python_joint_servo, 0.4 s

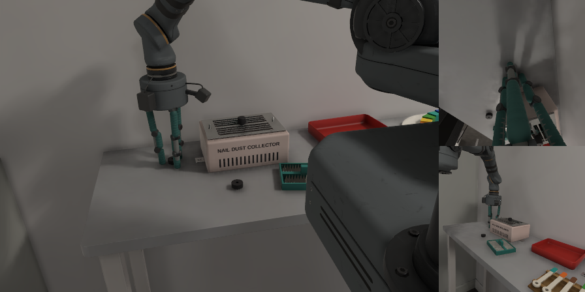R joints -17 -21 67 64 -16 58 -89, 587 339 15, 0 0 -100, 93 37 0, 35. Torso joints 779. Camera -187 321 417, 89 -11 -44, -15 -99 -5
arm.servo_j([-0.297, -0.366, 1.171, 1.112, -0.271, 1.004, -1.551])
arm.gripper.move(0.035)
torso.move(0.779)

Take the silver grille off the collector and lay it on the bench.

arm.servo_j([-0.299, -0.362, 1.089, 1.134, -0.293, 1.076, -1.515])
arm.gripper.move(0.044)
